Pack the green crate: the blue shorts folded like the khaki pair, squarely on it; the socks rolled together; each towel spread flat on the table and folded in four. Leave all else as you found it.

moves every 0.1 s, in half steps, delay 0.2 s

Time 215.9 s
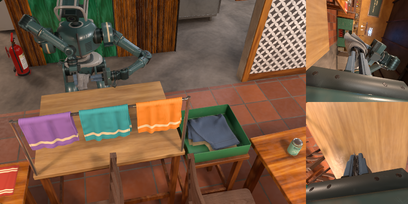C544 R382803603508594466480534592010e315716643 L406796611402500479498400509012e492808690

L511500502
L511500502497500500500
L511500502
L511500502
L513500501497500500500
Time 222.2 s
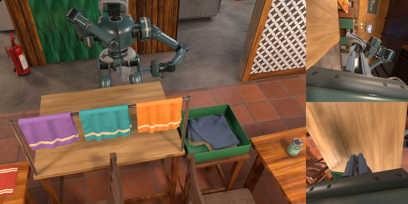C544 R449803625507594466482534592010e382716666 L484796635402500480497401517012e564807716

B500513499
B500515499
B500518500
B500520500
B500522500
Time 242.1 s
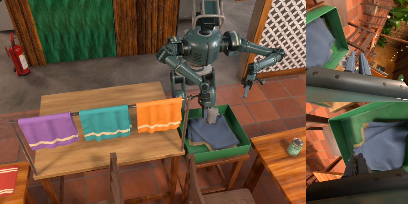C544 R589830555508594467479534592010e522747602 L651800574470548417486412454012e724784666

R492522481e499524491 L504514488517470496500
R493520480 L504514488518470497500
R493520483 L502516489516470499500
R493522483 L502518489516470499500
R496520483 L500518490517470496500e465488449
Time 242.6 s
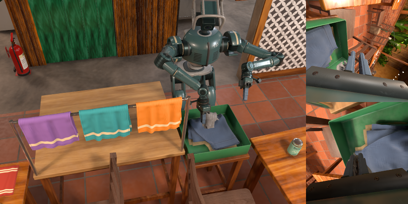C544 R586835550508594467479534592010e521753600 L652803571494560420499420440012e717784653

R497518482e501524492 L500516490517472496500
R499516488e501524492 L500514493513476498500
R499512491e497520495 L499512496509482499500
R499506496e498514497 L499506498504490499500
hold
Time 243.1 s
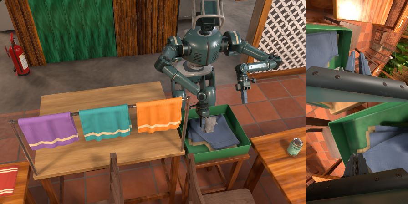C544 R585840546508594467479534592010e521758598 L652807568513570430514428432012e709782642

L500500500
hold
hold
hold
hold
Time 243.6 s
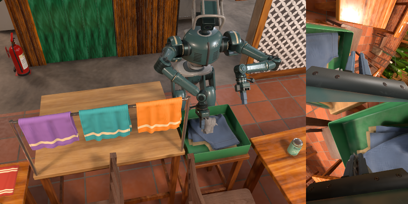C544 R585841546508594467479534592010e521759598 L652808568515570431515429431012e709782641

hold
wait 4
R495510496
R491520491
R485534486501500502500
R481544484
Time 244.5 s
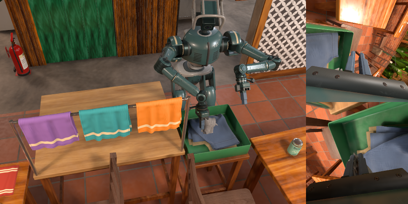C544 R585842545508594467479534592010e521760598 L652808568515570431515429431012e709782641

R481550484
R483550483e497538495
R486550483e497544495
R489552484498500501500e498544497
R491552484e507538495
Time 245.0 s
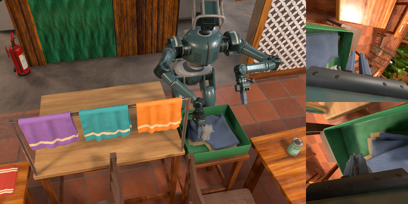C544 R580855540507594467479534592010e521769596 L652808568515570431515429431012e709782641

R492552486501500502500
R492554486503500500500
R494554487503500500500
R495552486503500500500
R500546483503500500500
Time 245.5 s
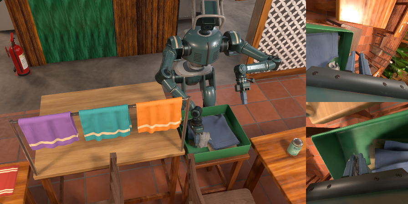C544 R578869536506595468479532592010e524779595 L652808568515570431515429431012e709782641

R504540471504500499500
R509532460503500500500
R508522453
R510514452501500502500
R509508457
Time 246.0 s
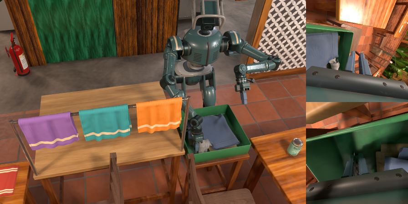C544 R579879528506595471479530593010e533790595 L652808568515570431515429431012e709782641

R507504468
R503500483
hold
hold
hold
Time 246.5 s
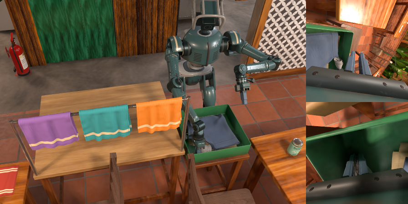C544 R581880522506596471479529593010e542795595 L652808568515570431515429431012e709782641

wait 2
R500500500500500500507
R500500500500500500515
R500500503
R499500506500500497520
R497500507
R495498506500500500519
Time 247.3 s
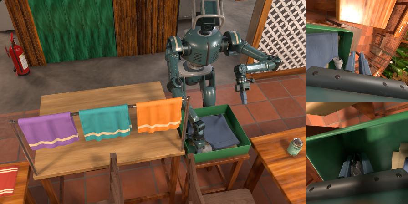C544 R581880522506596471479529593029e541795595 L652808568515570431515429431012e709782641

R486490508
R477478506500500500504
R477456509499500498500
R487436516496500498500
R496420522494500499500
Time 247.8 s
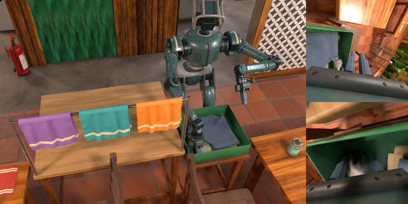C544 R577877524507596471479529593054e534790595 L652808568515570431515429431012e709782641

R501414529
R503414529496500501500e461432507
R505416531494500499500e465434510
R507418531493500497500e466438514
R510420532491500497497
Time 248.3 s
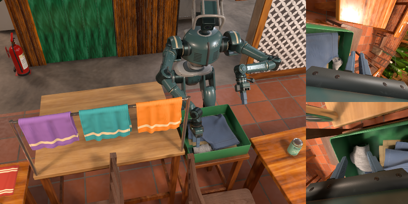C544 R577856530507594467479534592054e521772596 L652808568515570431515429431012e709782641

R513422532491500497500
R515422536492500499500
R516424537492500499500
R519426538491500497500
R515440531492500499500
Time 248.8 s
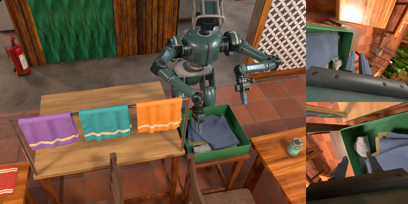C544 R580835539509591459480542589051e514759600 L652808568515570431515429431012e709782641

R512458524494500499500
R506478513e499482506
hold
hold
hold
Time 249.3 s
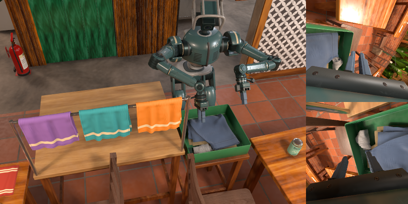C544 R583823545510588454481547586051e512753602 L652808568515570431515429431012e709782641

hold
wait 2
B497500500
B490500500
B478499501
B466499502
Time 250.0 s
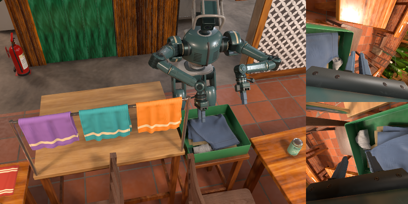C544 R582823546510588454481547586051e512754604 L652808569515571431515429431012e708782643

B455498502
B447498502
B440498503
B435498503
B432498503
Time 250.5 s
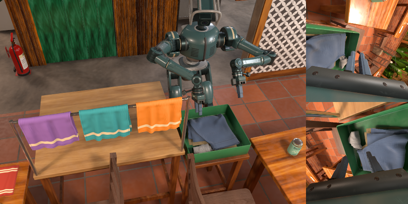C544 R578823566511588454480547586051e507754626 L648808590516570431516429431012e703782667

B431498503
R500500500 B433498503
B436498503
B442498503
B449498503
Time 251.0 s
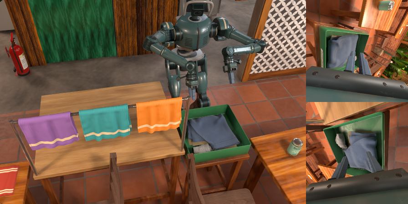C544 R572823600511588454479547586051e499754659 L640808625517570431517429432012e695782702

B459499502
B469499501
B481500501
B492500501
B499499500
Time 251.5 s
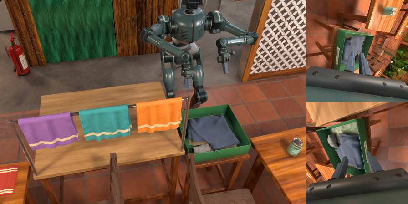C544 R567823622512588454479547586051e495754678 L636808647517570431517429432012e691782722

B501496500
B500494500
B499492500
B499489501
B499486501
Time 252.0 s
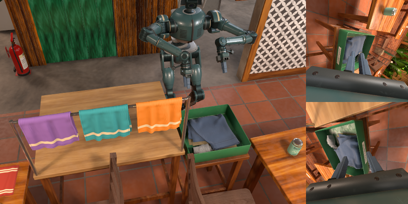C544 R565823622512588455479547586051e493754678 L634808648517570431517429432012e688782722

B499484501
B499483501
B499480501
B499478501
B499476501
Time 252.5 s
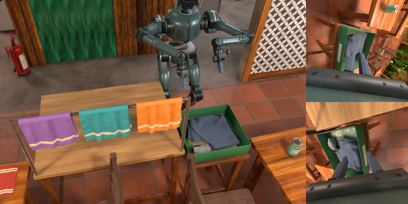C544 R558823621512588455478547586051e485754676 L627808647517570431517429432012e680782721

B499474501
B498472501
B498470502
B499468502
B499466502
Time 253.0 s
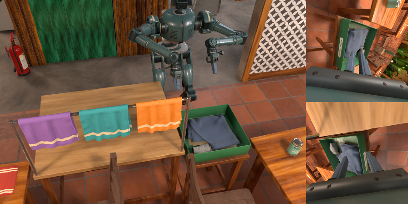C544 R546823619512588455478547586051e472754673 L614808644518570431518429432012e667782719

B499465502
B498464502
B498463502
B498462502
B499461502
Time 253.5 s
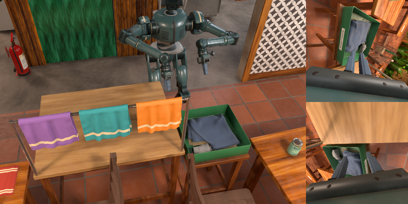C544 R529823615512588455477547585051e454754669 L597808641518570431518429432012e649782716

B499460502
B498459502
B498458502
B498458502
B498458502
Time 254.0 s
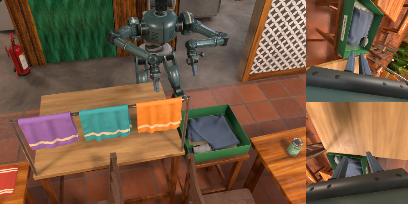C544 R510823611513588455477547585051e435754664 L578808637519570431519429432012e629782713

B498458502
B498458502
B499458502
B499459502
B498459502
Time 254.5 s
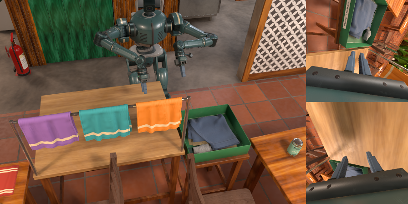C544 R489823606513588455476547585051e414754659 L557808633519570432519429432012e608782709

B498460502
B498460502
B499461502
B499462502
B498464502
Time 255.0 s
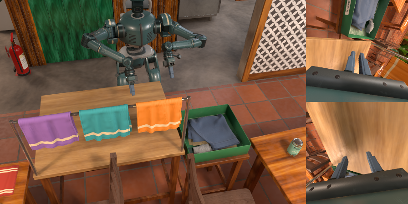C544 R470823602513588455475547585051e394754654 L537808629520570432520429432012e588782705

B498465502
B498466502
B499467502
B499469501
B499471501
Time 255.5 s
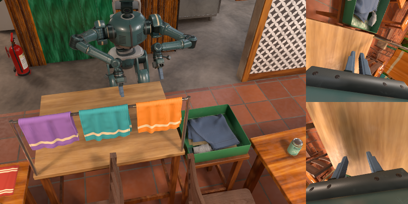C544 R453823597514588455475547585051e377754649 L520808626520570432520429433012e570782702

B499474501
B499475502
B499477501
B499479501
B499482501
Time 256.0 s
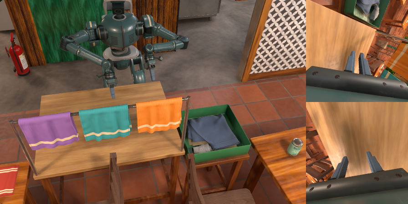C544 R440823594514588455474547584051e364754646 L507808623521570432521429433012e557782699

B499484501
B499486501
B500488501
B500490501
B500493500
